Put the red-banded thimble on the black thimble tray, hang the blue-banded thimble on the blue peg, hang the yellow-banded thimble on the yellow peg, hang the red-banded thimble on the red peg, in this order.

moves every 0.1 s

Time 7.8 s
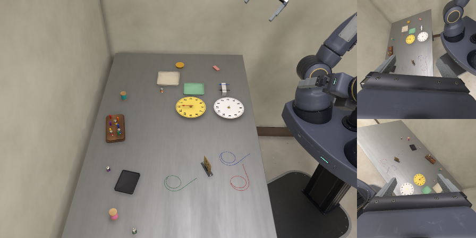C546 R574646537437565457426468559110e676624524 L591638410473567569591542495110e681614386

B549464499
B550463499
B552462499
B549464499
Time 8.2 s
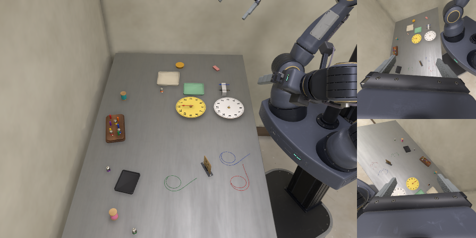C546 R548646541437565457426468560110e650624527 L565638414473567569591542495110e655614389

B543469499
B536474500
B526481500
B515489500
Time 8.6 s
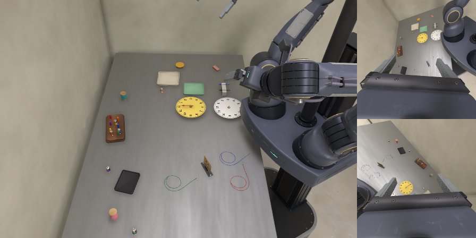C546 R528647544438565457426469560110e632624530 L545639416474567570591542494110e636614392

hold
hold
hold
hold
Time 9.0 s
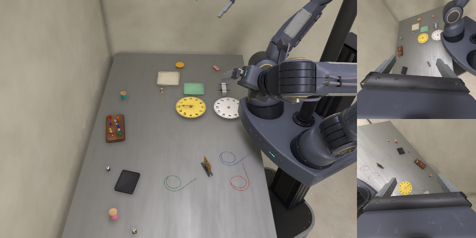C546 R528646544437565457426468560110e630624530 L544638416473567570591542495110e635614392

hold
hold
hold
R497504498500502500460
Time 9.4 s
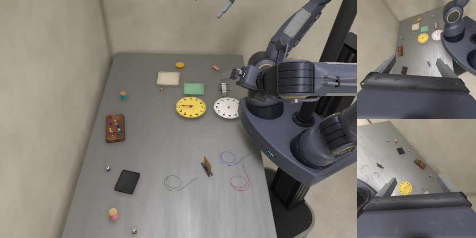C546 R527646544437565457426469560110e630624530 L544638417473567570591542494110e634614392

R492509495499504501460
R484518490498507502460
R476525486497510502500
R470532482496513502500
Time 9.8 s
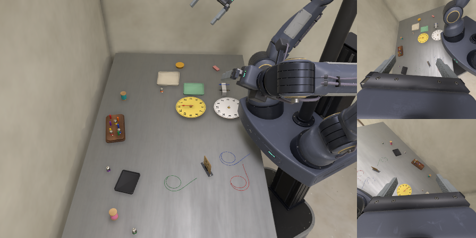C546 R521653540432563461433469567098e630623528 L544638417473567570591542494110e634614392

R468535481496514503460
R467537480496515503460
R467536481496515503465
R466536481496516503500
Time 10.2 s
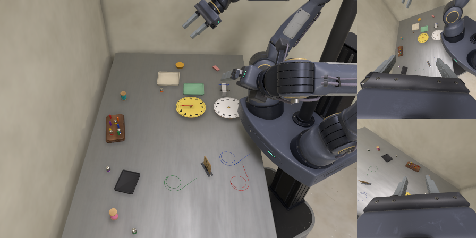C546 R507668532424558472449471581040e625620526 L544638416473567570591542495110e634614392

R466536481496516503500
R467535481496515503500
R467536481496515503500
R467537480496515503500
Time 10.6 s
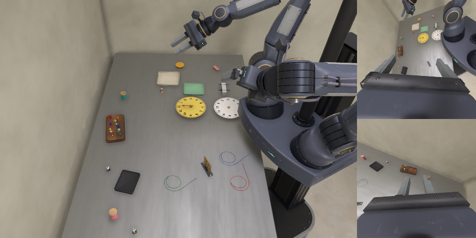C546 R493683524417554487469475592034e610615531 L544638416473567570591542495110e635614392

R468537481496515502500
R468536481497515502500
R468535480497515502500
R468534480497515503500
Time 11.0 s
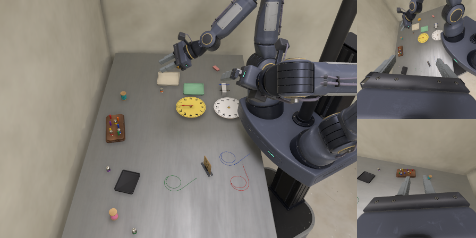C546 R479699516415552502490479597034e580613537 L544639417473567570591542495110e635614392

R467536479497516502500e415511478
R468535480497515502500
R468536481496515502500
R469534480496514502500
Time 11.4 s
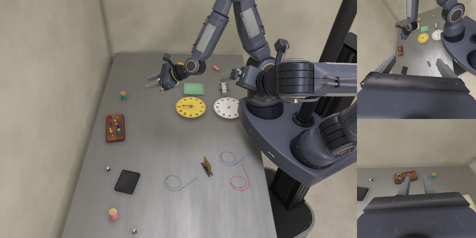C546 R465714507416550519513484598034e547621527 L543639416473567570591542495110e635614392

R469534481497515501500
R468535480497515501500
R468535480496515501500
R469535481496514501500
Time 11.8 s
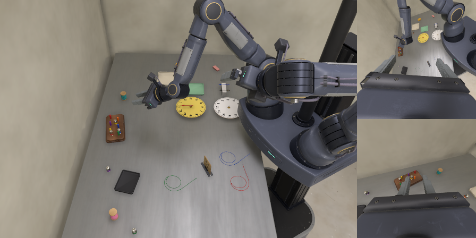C546 R451729499421551534534489593034e525635513 L544639416473567570591542495110e635614392

R469535481496514501500
R469534481496515501500
R469534481496515501500
R470534481496514501500
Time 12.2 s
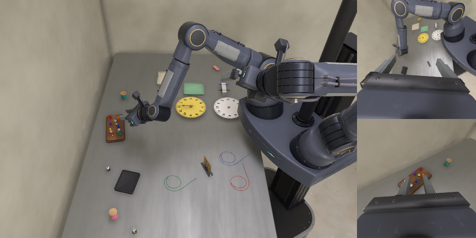C546 R438744491430552548554495584034e512653500 L544639416473567570591542495110e635614392

R470533482496513501500
R474527485497511501500
R480520489497509501500
R488512493498505501500
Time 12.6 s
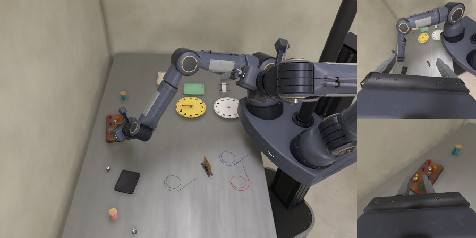C546 R427757484439554557568499573034e507673490 L544639416473567570591542495110e635614392

R495505497499502500500
R498501499
hold
hold
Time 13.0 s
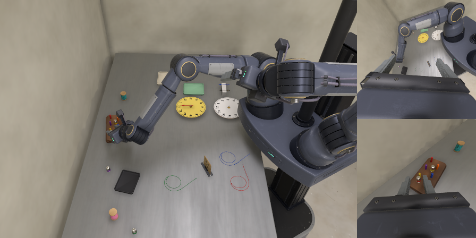C546 R425759483440555558569500572034e506677489 L544639416473567570591542494110e635614392

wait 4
R501498501
hold
hold
hold
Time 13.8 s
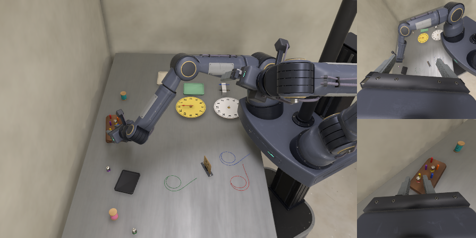C546 R425758483440555558569500572034e506676489 L544639416473567570591542494110e635614392

R500502503500501501492
R498506506
R495512510500501500500
R493515511500502500500
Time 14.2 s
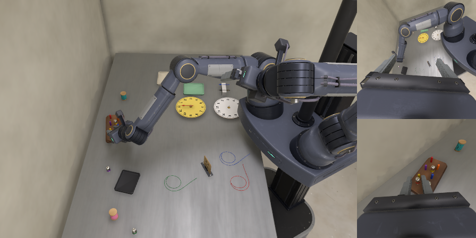C546 R423762486440555559570500571026e506679490 L544639416473567570591542494110e635614392

R494513510
R496509507
hold
hold
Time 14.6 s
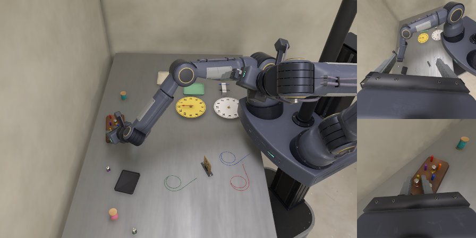C546 R422766488441555560571500570026e505684490 L544638416473567570591542494110e635614392

hold
R501499500500500500485
hold
hold
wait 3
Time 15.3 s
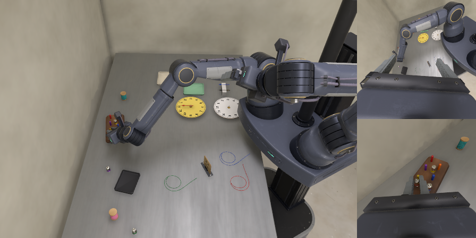C546 R422766488441555560571500570014e505684490 L544639416473567570591542494110e635614392

hold
R501499501500500500496
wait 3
R501494499
R501488499
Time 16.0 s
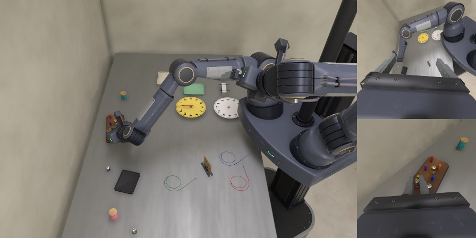C546 R422764488441555560571500570014e505683490 L544639416474567570591542494110e635614392

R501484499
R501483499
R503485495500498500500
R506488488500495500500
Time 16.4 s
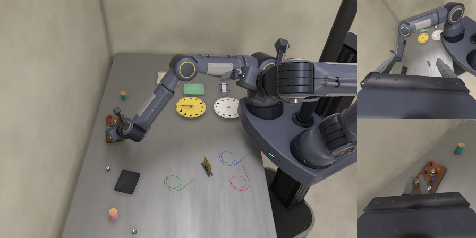C546 R422758486440555558569500572014e505678491 L544639416474567570591542494110e635614392

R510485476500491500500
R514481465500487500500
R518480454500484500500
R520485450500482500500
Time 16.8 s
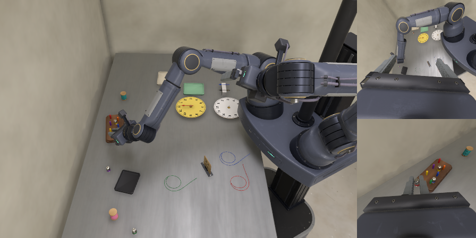C546 R428751471430555546554500584014e508669489 L544638416474567570591542494110e635614392

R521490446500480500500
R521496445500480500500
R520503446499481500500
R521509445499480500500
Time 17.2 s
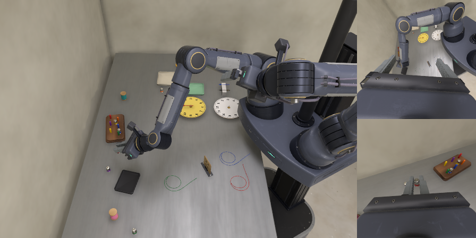C546 R437751448420555524528500596014e512663483 L544639416473567570591542494110e635614392

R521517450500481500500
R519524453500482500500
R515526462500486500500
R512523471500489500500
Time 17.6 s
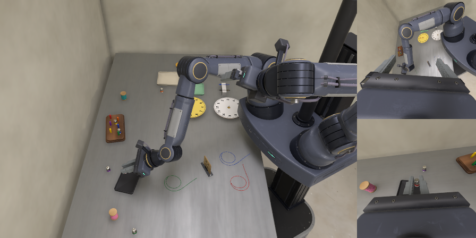C546 R444761429416555505506499600014e513669475 L544639416473567570591542495110e635614392

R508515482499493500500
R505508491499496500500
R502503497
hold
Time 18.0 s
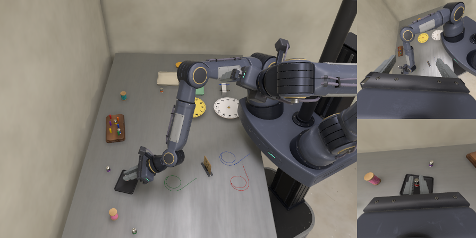C546 R446764425416555500500500600014e513672473 L544639416473567570591542494110e635614392

hold
hold
R501502501
R501505501
R501508501
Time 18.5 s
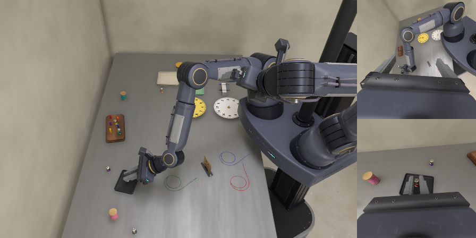C546 R446766426416555500500500600014e513673473 L544639416473567570591542495110e635614392

R501509501
R501508501
R501506501500500500512
hold
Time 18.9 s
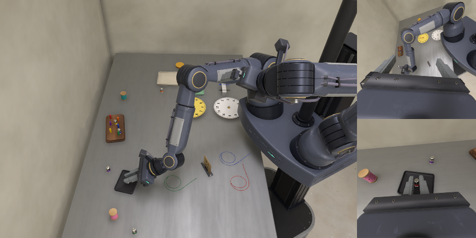C546 R446769426416555500500500600014e513676472 L544639416473567570591542495110e635614392

R501501500
hold
hold
hold
R500492502500499500500
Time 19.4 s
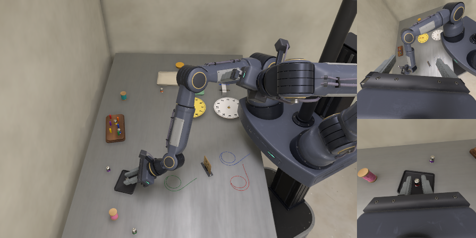C546 R446769426416555500500500600026e513676472 L544639416473567570591542495110e635614392

R499485504500498499500
R498477513500494496500
R496472523501489494500e499462532
R494470532501485492500
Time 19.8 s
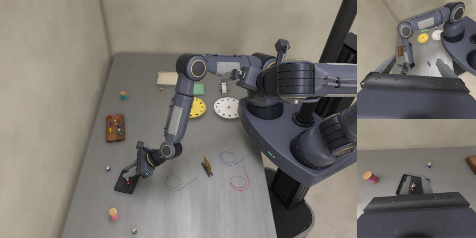C546 R445761430419559493491499600026e512666480 L544639416473567570591542495110e635614392

R494474535501483492500
R493478538502482492500
R493485539502481493500
R492489539501481495500
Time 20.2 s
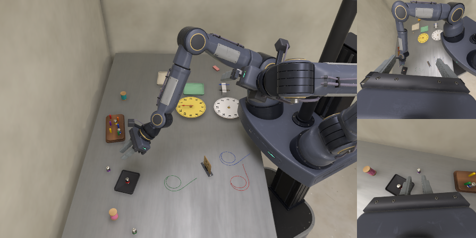C546 R441752445430568476466499594026e513652500 L544638416473567570591542495110e635614392

R493494539501481496500
R493496539501480498500
R493498541500480499500
R493501540499480500500
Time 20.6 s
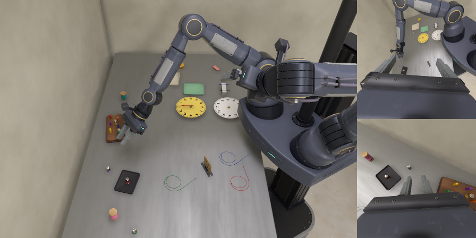C546 R438750462443570458441500581026e513653522 L544639416473567570591542495110e635614392

R493502539498480502500
R493505538496481503500
R493508538495481503500
R493511538494481504500
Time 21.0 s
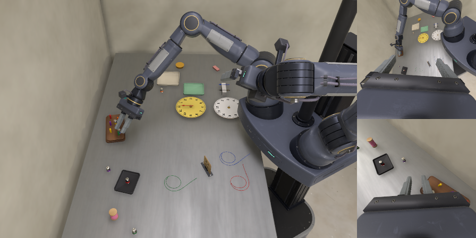C546 R435753478455567441421500561026e514665544 L544638417473567570591542495110e635614392

R494513536493482504500
R496513530493485504500
R497510522494489503500
R499507515496492502500
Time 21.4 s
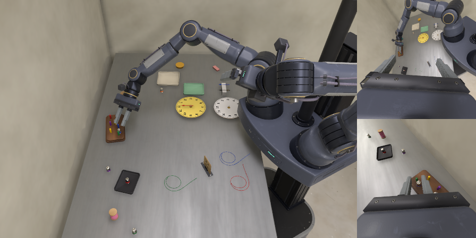C546 R432758491466559427409501542026e515681554 L543638417473567570591542494110e635614392

R500503507498496502500
hold
R501499500500500500500
hold
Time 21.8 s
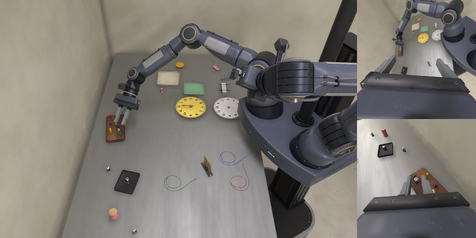C546 R432759493468557424408500539026e515685554 L544638417474567570591542494110e635614392

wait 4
R501498499
hold
hold
hold
R501502498
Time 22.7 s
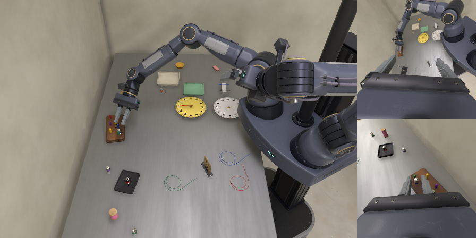C546 R432759493468557424408500539026e515684554 L544639417474567570591542494110e635614392

R500505495
R499510492
R498514490501500500500
R499512491
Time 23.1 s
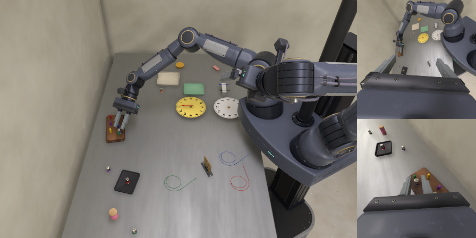C546 R431764489468558425408500539026e513688552 L544639417473567570591542494110e635614392

R499507493
R500503497
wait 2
R501498500500500500484
hold
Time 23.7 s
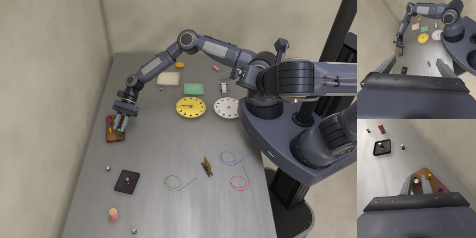C546 R430766488468558425408500539026e512689551 L544639417474567570591542494110e635614392

hold
hold
hold
hold
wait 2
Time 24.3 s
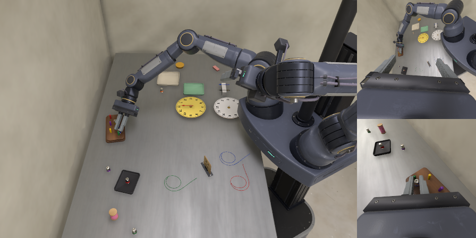C546 R430766488468558425408500539014e512689551 L544639417474567570591542494110e635614392

R502494500
R502489500e502497504
R501484500e503491503
R501483500e501490501
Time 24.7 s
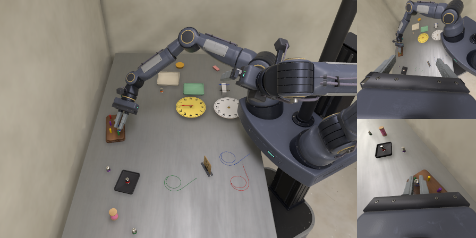C546 R430761488468558425408500539014e513687552 L544638417474567570591542494110e635614392

R500487501500501500500
R500494503500503500500
R499497506500507500500
R498496508500510500500
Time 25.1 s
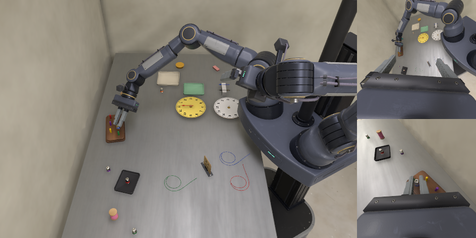C546 R430759490463558427411500545014e514684553 L543639417474567570591542494110e635614392

R498495511500512500500
R497496513500513500500
R498497511500511500500
R499497508500509500500
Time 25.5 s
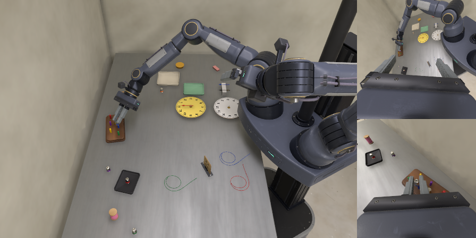C546 R428758495452558434420501559014e517680557 L544638417474567570591542494110e635614392

R500497504500506501500
R500497502500503501500
hold
hold
hold
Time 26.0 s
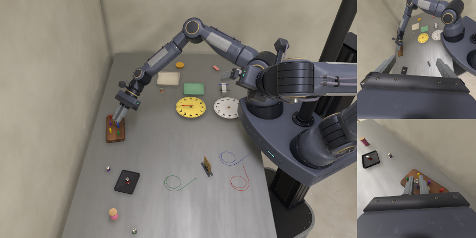C546 R428757496449558436422500563014e518680558 L544639417474567570591542494110e635614392

R501503499
R501508499
R501511499
R501512500
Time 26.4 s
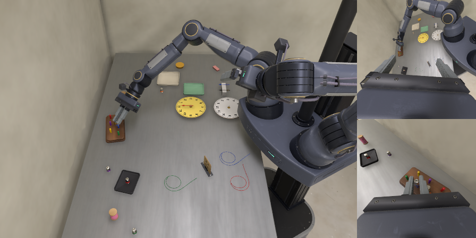C546 R428761496449558436422500563014e518682558 L544639417474567570591542494110e635614392

R501511500
R501509500500500500510
R501505500
hold
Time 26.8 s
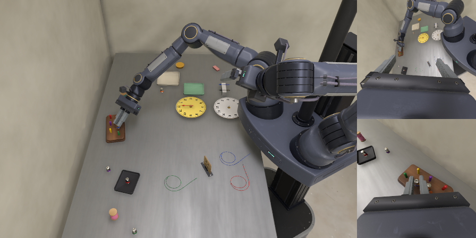C546 R428765496449558436422500563014e517686558 L544639417474567570591542494110e635614392

hold
hold
hold
hold
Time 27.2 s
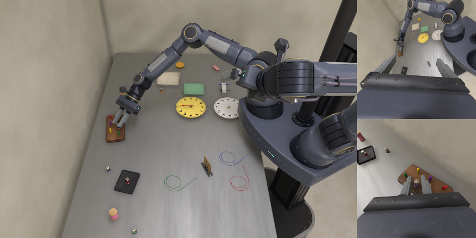C546 R428765496449558436422500563024e517686558 L544639417474567570591542494110e635614392

hold
R501493500
R501488501500500500503
R500484508500499500500
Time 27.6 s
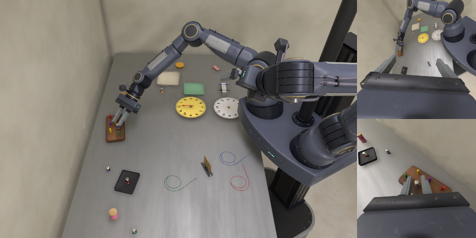C546 R428762496449558436422500562024e517684558 L544639417474567570591542494110e635614392

R499484517500497500500
R498489524500496500500
R499497522500496500500
R499501515500497500500
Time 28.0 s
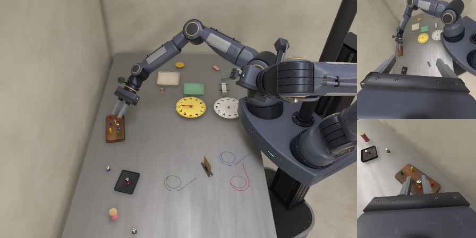C546 R426759505452558434419500558027e519682559 L544638417474567570591542494110e635614392

R500500508
hold
R501499501
hold
